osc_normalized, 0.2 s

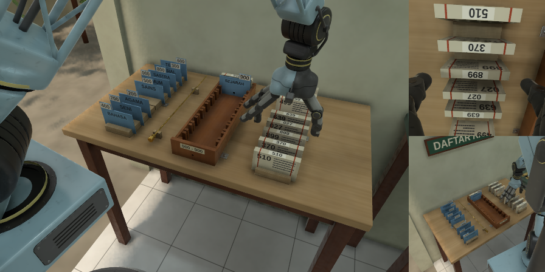R 644 -310 119, 0 0 -100, -14 99 0, 140, tips 0 -83 176, 30 116 165, 0 80 178, -30 124 157. Base. Camera -18 -456 613, 65 41 -64, 52 -85 -2

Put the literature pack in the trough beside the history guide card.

[-0.002, -0.007, -0.097, 0.000, 0.000, 0.000, -0.84, 0.000, 0.000, 0.000, 0.000, 0.000, 0.000, 0.000, 0.000, 0.000, 0.000, 0.000, 0.000, 0.000, 0.000, 0.000]
